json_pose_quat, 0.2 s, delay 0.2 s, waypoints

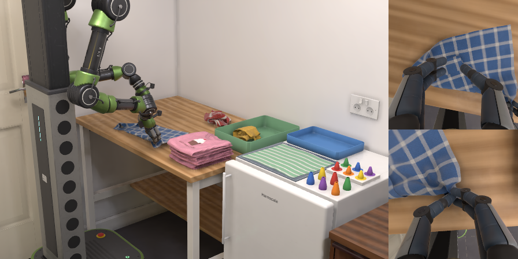R 334 -138 38, 38 0 -93, 0 -100 0, 0, tips 0 -5 144, 12 4 146, -12 5 146. L 433 67 111, 32 10 -94, 11 -99 -7, 25, tips 0 22 146, 12 -20 147, -12 -21 147. Base. Camera -1058 -2208 956, 58 74 -33, 78 -62 0
{"right": {"position": [0.334, -0.138, 0.038], "rotation": [0.001, 0.981, -0.001, 0.193], "gripper": 0.000, "thumb": [0.000, -0.005, 0.144], "index": [0.012, 0.004, 0.146], "middle": [-0.012, 0.005, 0.146]}, "left": {"position": [0.433, 0.067, 0.111], "rotation": [0.044, -0.984, -0.047, -0.164], "gripper": 0.025, "thumb": [0.000, 0.022, 0.146], "index": [0.012, -0.020, 0.147], "middle": [-0.012, -0.021, 0.147]}, "base": [0.000, 0.000, 0.000]}

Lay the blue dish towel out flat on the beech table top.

{"right": {"position": [0.334, -0.138, 0.039], "thumb": [0.000, 0.025, 0.124], "index": [0.012, -0.019, 0.132], "middle": [-0.012, -0.019, 0.132]}, "left": {"position": [0.491, -0.027, 0.128], "rotation": [0.013, -0.982, -0.066, -0.175], "gripper": 0.026, "index": [0.012, -0.021, 0.147]}, "base": [0.001, 0.000, 0.000]}
